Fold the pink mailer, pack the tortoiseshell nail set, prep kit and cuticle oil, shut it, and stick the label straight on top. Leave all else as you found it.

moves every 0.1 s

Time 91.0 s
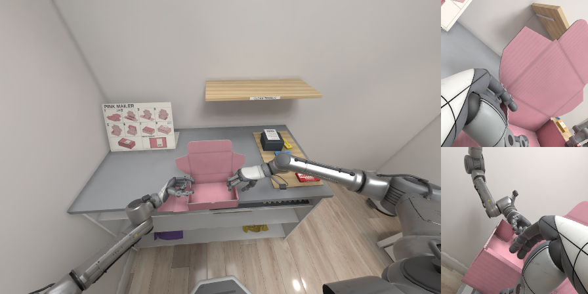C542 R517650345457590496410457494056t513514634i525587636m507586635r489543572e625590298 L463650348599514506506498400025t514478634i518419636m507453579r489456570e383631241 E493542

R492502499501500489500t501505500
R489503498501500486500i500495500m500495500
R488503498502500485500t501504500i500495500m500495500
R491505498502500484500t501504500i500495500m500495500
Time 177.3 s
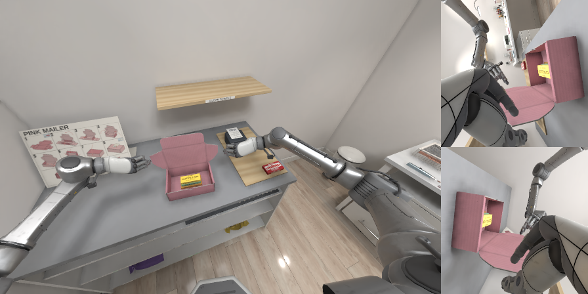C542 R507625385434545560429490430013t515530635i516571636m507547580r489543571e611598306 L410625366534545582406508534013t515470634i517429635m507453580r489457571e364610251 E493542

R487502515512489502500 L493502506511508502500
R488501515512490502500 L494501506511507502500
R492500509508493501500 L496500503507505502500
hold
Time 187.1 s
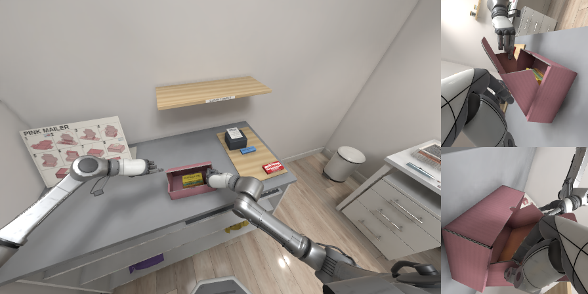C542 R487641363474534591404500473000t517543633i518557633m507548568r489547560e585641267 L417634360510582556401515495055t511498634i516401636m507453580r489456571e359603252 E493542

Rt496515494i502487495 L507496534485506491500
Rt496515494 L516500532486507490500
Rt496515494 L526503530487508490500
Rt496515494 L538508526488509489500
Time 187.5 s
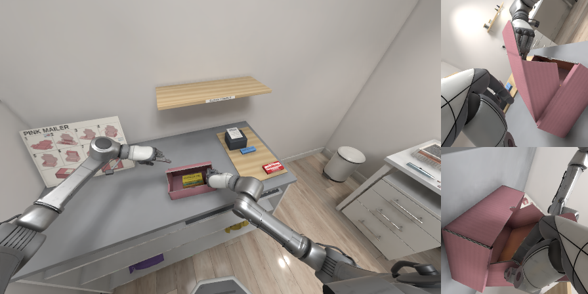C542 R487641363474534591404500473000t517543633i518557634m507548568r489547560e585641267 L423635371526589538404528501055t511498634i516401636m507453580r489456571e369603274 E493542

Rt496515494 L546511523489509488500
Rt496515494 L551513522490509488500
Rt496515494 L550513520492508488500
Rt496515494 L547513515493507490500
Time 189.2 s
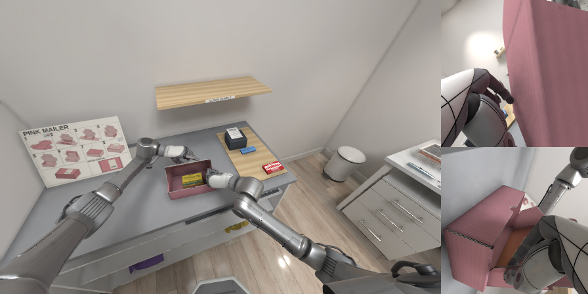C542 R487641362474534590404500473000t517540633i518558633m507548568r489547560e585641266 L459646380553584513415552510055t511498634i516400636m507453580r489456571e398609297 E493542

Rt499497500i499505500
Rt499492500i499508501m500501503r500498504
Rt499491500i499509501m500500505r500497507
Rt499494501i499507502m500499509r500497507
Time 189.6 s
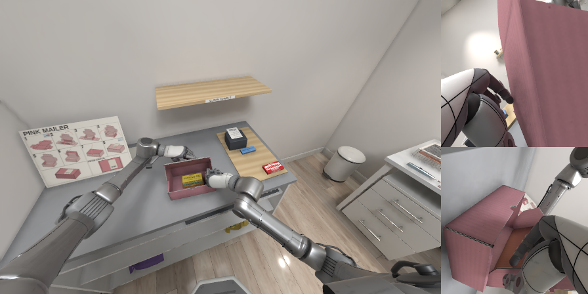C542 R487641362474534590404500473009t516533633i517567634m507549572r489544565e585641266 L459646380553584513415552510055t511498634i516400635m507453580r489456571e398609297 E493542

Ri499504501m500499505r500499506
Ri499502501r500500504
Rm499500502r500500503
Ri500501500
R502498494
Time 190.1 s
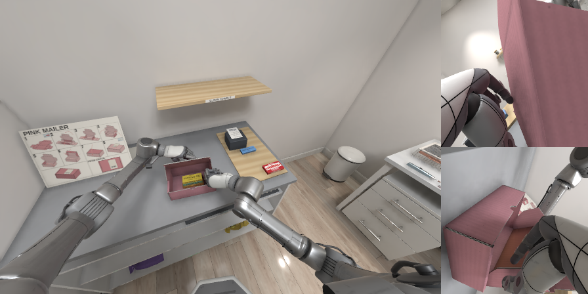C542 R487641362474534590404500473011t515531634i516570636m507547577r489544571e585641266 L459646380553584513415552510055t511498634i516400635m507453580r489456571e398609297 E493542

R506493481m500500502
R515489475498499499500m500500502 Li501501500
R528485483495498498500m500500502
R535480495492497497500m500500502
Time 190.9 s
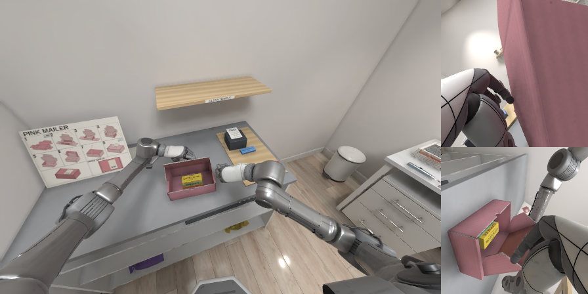C542 R501627354474553581405502468011t515531634i517571635m507547580r489544571e602627280 L459646380553584513415552510055t511498634i516400635m507453580r489456571e398609297 E493542

R479452490484500490500
R470457490486500491500
R462467489490498492500
R456477489494497493500e450482545
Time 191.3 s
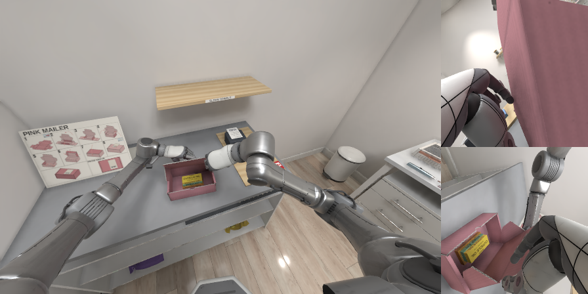C542 R490609350483572567406508467011t515531634i517571635m507547580r489544571e590616306 L459646380553584513415552510055t511498634i516400635m507453580r489456571e398609297 E493542

R452486489498496495500
R450491489500496496500
R451494490501496497500
R458495491501497498500
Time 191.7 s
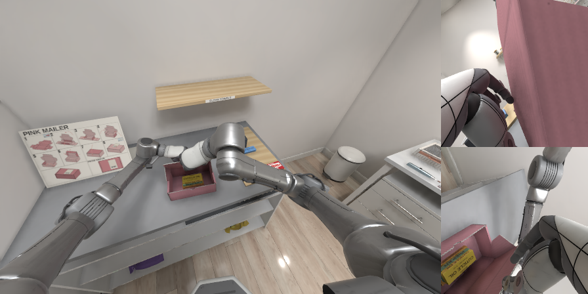C542 R472605346484575565408514462011t515531634i517571635m507547580r489544571e570611318 L459646380553584513415552510055t511498634i516400635m507453580r489456571e399609297 E493542

R476497494 Li500500501
R493498497500499500500
hold
Li500501500
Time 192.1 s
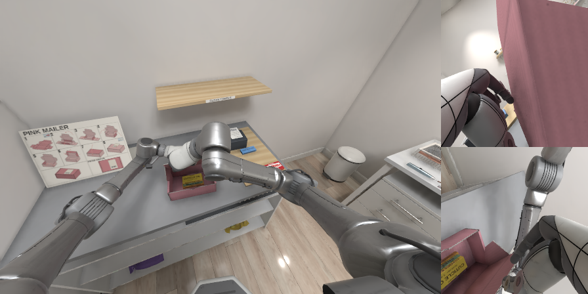C542 R464604345484575565410515460011t515531634i517571635m507547580r489544571e564610320 L459646380553584513415552510055t511498634i516400636m507453580r489456571e399609297 E493542

Li500500499
hold
R499501503 L500499497
R496504507500501500500 L499499494500500499500
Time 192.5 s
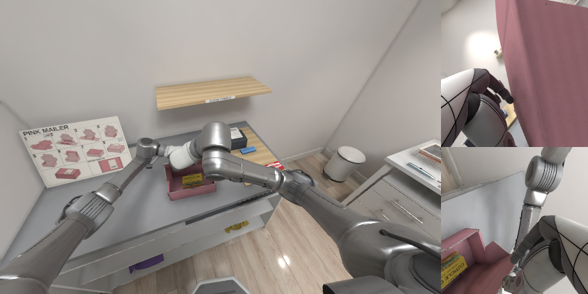C542 R463605345484575565410515460011t515531634i517571635m507547580r489544571e564610320 L459646380553584513415552510055t511498634i516400635m507453580r489456571e398609296 E493542

R495505508
R497506506
R499506505 Li501501500
R501508504t500498500e501507495
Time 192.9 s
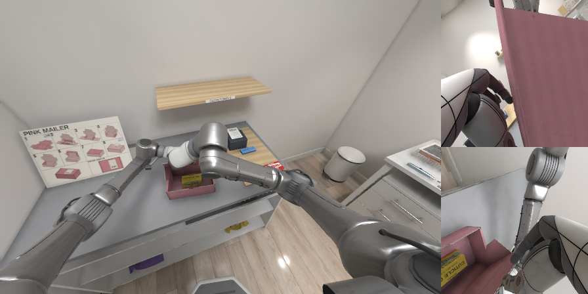C542 R462607348485575565409515461009t516533634i517571635m507547580r489544571e563610320 L459646379554583513416553510055t511498634i515400635m507453580r489456571e398610296 E493542

R502514497 L501499500500495498500
R504521490t499496501 L500499502500490495500
R504523488 L499499501499490495500
R503522491t500497502 L500500499499494497500
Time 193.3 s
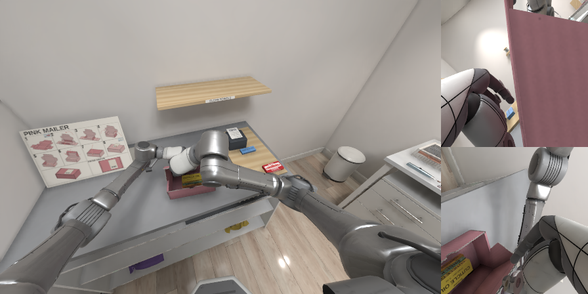C542 R463611344485574565409516461011t515531634i517571635m507547580r489544571e564614316 L458645380556581518418557502057t510500633i517401635m507453580r489456571e397613293 E493542

R503522495 L501501498t500497500
R502524497 L501501498t501496500
R501528497t500498501 L501501498499499500500t501495501
R502531496 L501501497499500500500t501495501
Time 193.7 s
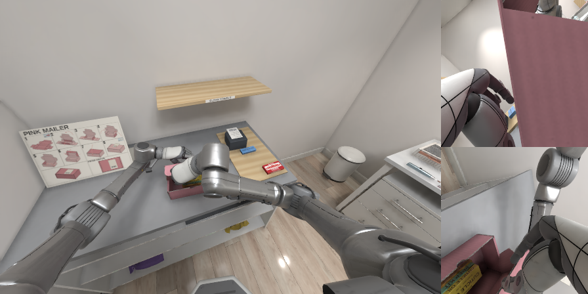C542 R463620341485575565409516462013t515530635i517571635m507547580r489544571e566619311 L458645380556581519418557501056t510499633i517401635m507453580r489456571e397613292 E493542

R502532497t500499500 L502500496499501500500i499499500
R501530501 L502500497500502501500
R499524507 L502500497500502501500
R498518512500500501500t500501499 L502500497500503501500
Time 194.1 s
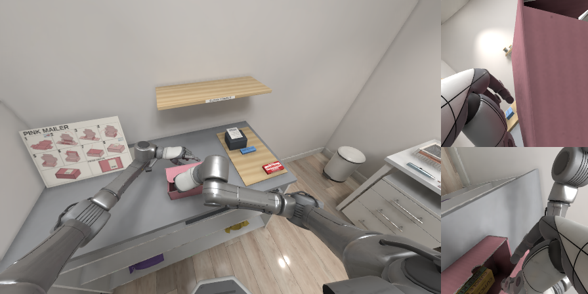C542 R463632342485575565409515461014t515529635i517571635m507547580r489544571e569624306 L458645380556581517417556504056t511498634i516400635m507453580r489456571e397612293 E493542

R498513514500503504500 L502500497500505502500
R498511513499507507500t501502499e498513484 L502501497500506503500t500496500
R499507508499506506500 L502500497500504503500
R500504503499503503500
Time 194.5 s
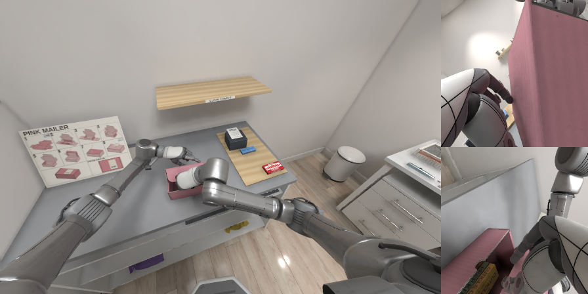C542 R462637347485574565406509467012t515530634i517571635m507547580r489544571e569627301 L459646379554583514416553510055t511497634i515399635m507453580r489456571e397610295 E493542

Rt500501500 Lt500497501
Li501501501
Lt500498501
R500501502500502502500 L502500498500504503500
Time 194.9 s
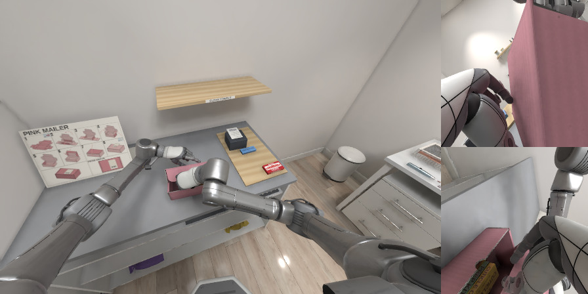C542 R462637347485574565406508468012t515531634i517571635m507547580r489544571e569628300 L459646379554583513416553510055t511497634i515399636m507453580r489456571e397610295 E493542

R499503505499504505500 L502501498501508507500t500498500i501503500
R500507503499506506500t500501501 L502502498502508508500t500492500i502510501m500500498r500500498
R501510499499506505500 L502504497502507508500t500485500i503519501m500500496r500500497
R502512495499504503500 L502505496502506508500t500503499i503501500m500500501r500500501
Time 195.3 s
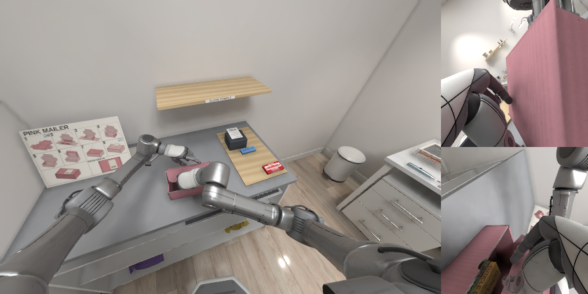C542 R462640348485575565403502475010t516532634i517571635m507547580r489544571e568632295 L459646379548587510413546519048t512490635i513399635m507453578r489456570e398606300 E493542

R501512495500501502500t500499500 L502506496502505508500t499508499m500500502r500500502
R501511495t500498500 L502506496502504508500t498511499i504500501r500500502
R502510495 L503505496502504509500t499505499i505502501
R503508494 L503505496502504509500t500501500i506505502
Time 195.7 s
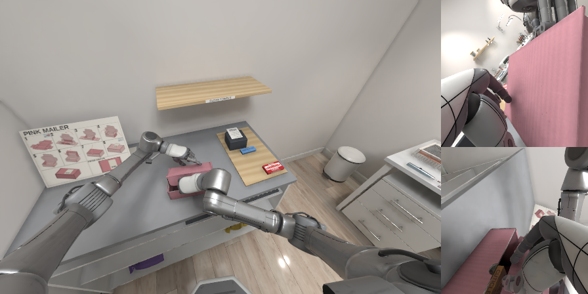C542 R462645346484574565403500476010t516532634i517571635m507547580r489544571e569634291 L459647378541591510411537525058t511499634i513396634m507453580r489456572e398603302 E493542

R503505493t500498500 L504506496503504509500
R504500489 L504506496503503509500i507506502
R504495484t500498500 L504506496503502509500i506507502e501498502
R505490480t500497500 L503506496503502509500e502499502
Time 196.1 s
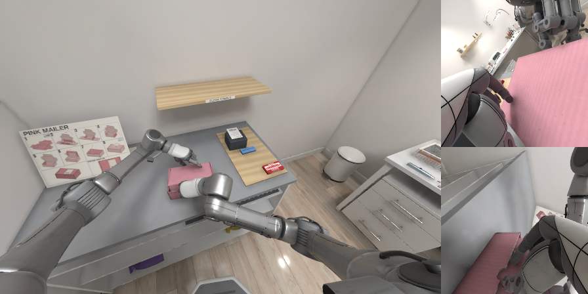C542 R464645342484574565403500476011t515531634i517571635m507547580r489544571e571636287 L460648377532594513408527529057t511498634i517397635m507453580r489456572e397602302 E493542

R506488477t500499500 L502505497502502507500i504507501
R505490483 L501503498501501505500i503507501
R502495492t500501500 L500502498
L499502498
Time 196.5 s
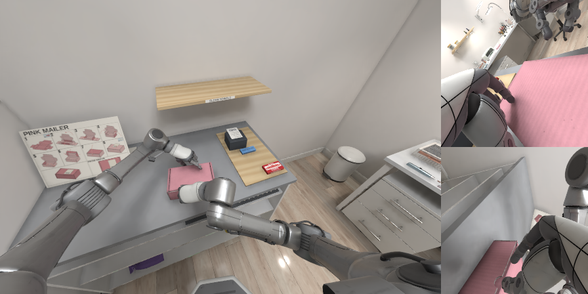C542 R465642336484574565403500476012t515530634i517571635m507547580r489544571e571637285 L460649377527595514407521531056t511498634i518399636m507453580r489456572e397601303 E493542

Li501506501
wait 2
R500499499 Li501507500
Li501507500
R500499499
Li500507501
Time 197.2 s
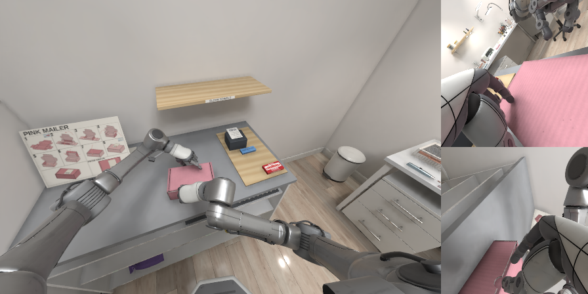C542 R465642336484574565403500476012t515530634i517571635m507547580r489544571e571637285 L460649377527595514407521531056t511498634i517399635m507453580r489456572e397601302 E493542

hold
Li500508501
R504498502498502500500 L500502499501501502500
R512494508492506500500 L502503498502504504500
R520490513487509499500 L504504497502505505500
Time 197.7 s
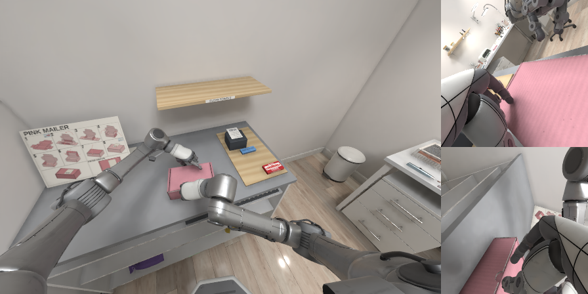C542 R468641338487579560402499481012t515531634i517571635m507547580r489544571e572636286 L460650377525596514408519534055t511498634i515401635m507453580r489456572e397601303 E493542

R524489516484510499500 L503504498501503505500
R525489517484511499500e501492513 L502504498501501504500
R525489517484511499500 L501505498502500504500
R524489516485511499500 Li503504501
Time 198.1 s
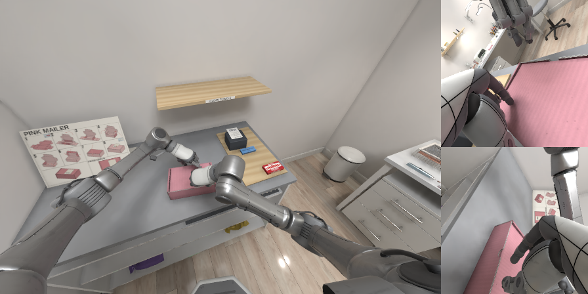C542 R477637343495589544400497495012t515531634i517571635m507547580r489544571e573633291 L461649377523596515408516536054t511498634i515403635m507453580r489456572e397600304 E493542

R525489517485511499500 Li503503501
R524490518484511499500 L498502498499500502500
R525490518484511499500 L492492496498497502500i504502501
R521491514487509499500 L486483493497493502500
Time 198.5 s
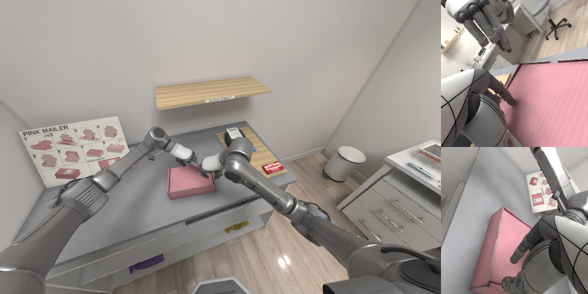C542 R487634349501597523401499511012t515531634i517571635m507547580r489544571e574629297 L459649376522597514407516534054t511498634i517404636m507453580r489456572e396599303 E493542

R512493506493505499500 L483477488498488503500i501499500
L481478483498484505500i498496499
R500499498 L481480482497482506500
L481482483497483506500
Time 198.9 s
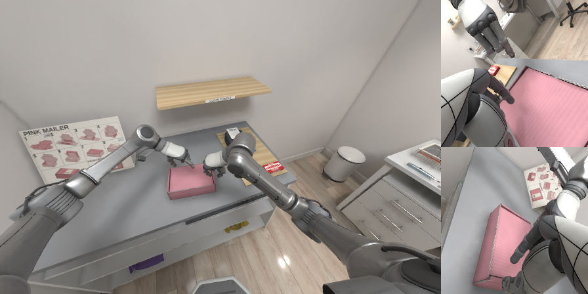C542 R491632351503599517401500515012t515531634i517571635m507547580r489544571e575628299 L451639370511598514401510510055t511498634i517401635m507453580r489456572e383597296 E493542

L482483484497483505500
L482482484497483505500
L482481483497482505500
L484484485497485505500
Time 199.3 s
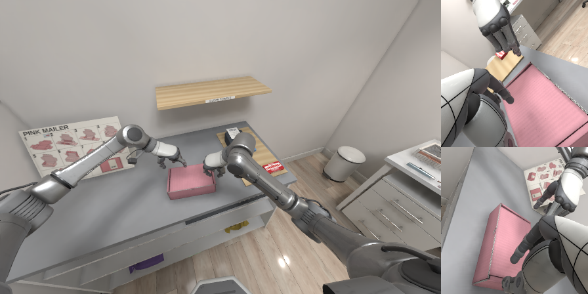C542 R491633351503599517401500515012t515531634i517571635m507547580r489544571e575627299 L442632363500599512401502485055t511498634i516401635m507453580r489456572e371590288 E493542

L491491491498492503500
hold
hold
hold
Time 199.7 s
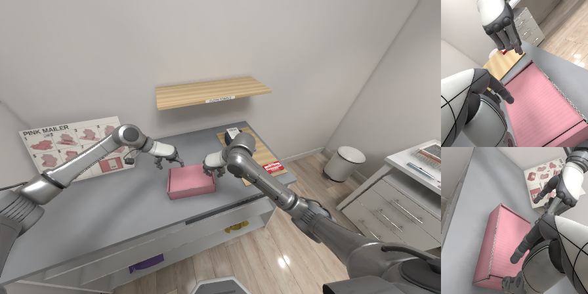C542 R491633351503598517401500515012t515531634i517571635m507547580r489544571e575627299 L441631362498599511402500481055t511498634i516401635m507453580r489456572e368588286 E493542

L501499499500500500500
R501499500t500499500i500501500 L500498498t500499500i500502500
R501501517502499497500t500497500i500503500 L496499496t501496500i500505500
R501503538505497494500e493484523 L491501493t501492500i500509500
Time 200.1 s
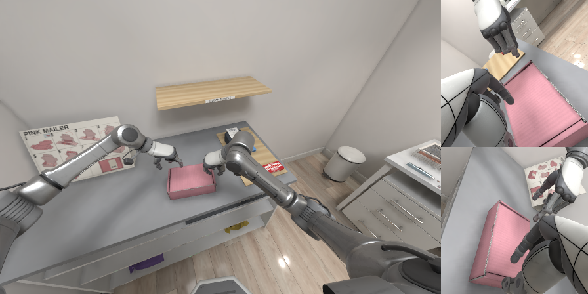C542 R491633356506598519401503514014t515529634i517572635m507547580r489544571e575626301 L439631361498599511402500481051t511496634i516404635m507453580r489456572e367588286 E493542

R501505551507495492500e490479529 L488503492t502490500i500511500
R500505554508495491500 L487502492t502489500i500511500
R501504554508495491500 L488501491t502489500i500511500
R502503553508496491500 L488501491t502490500i500511500
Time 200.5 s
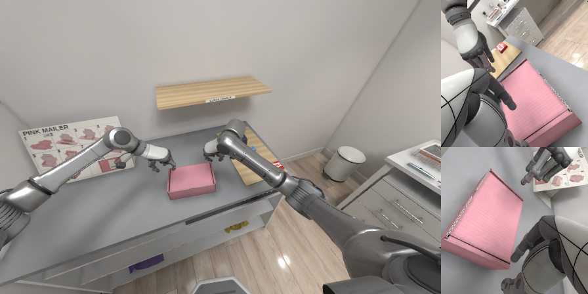C542 R491635376515595527401513509016t515528634i517573635m507547580r489544571e571617312 L435632358498599511402500481034t513485634i516416635m507453580r489456572e364588281 E493542

R502504553508495491500 L488501491t502491500i500505500
R501505553509495491500 L488502491i500504500
R501505554509495492500 L487502491t499498500i500506499m500500499r500500499
R502504552509495492500 L488501492t500503500i499500500m499500500r500500499
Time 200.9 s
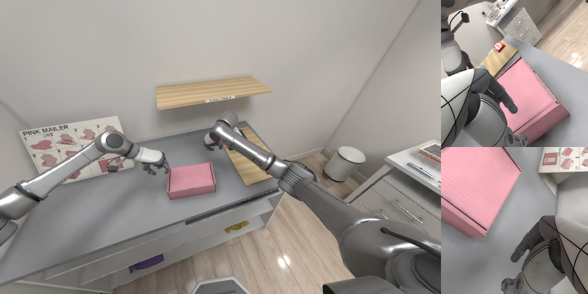C542 R492637402526588540404527504016t515528634i517573635m507547580r489544571e564606323 L428633354498599511402500481021t514477634i517425635m507453580r489456571e361587276 E493542

R502502536506497494500 L492501494t500501500i499500500r500501500
R502500515 Lt500496500i500502500r500500501
Lt501485497i502514497m500500498r500500498
Lt500499500i500500501m501500500r500499500
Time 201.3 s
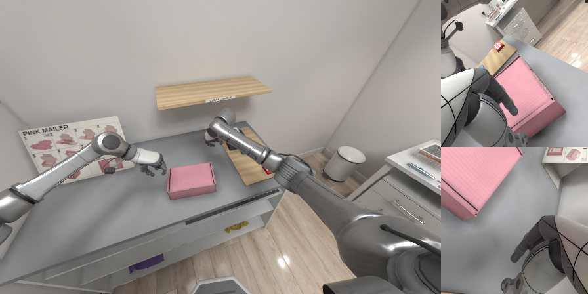C542 R493638408529585543405530503016t515528634i517573635m507547580r489544571e560601326 L427633354498599510402500481012t515470633i517431634m506453579r489457570e360587274 E493542

Lt500502501i500496501
Lm500500502r500500501
L501499499
R502499499 L502499499i499499500 B500500501
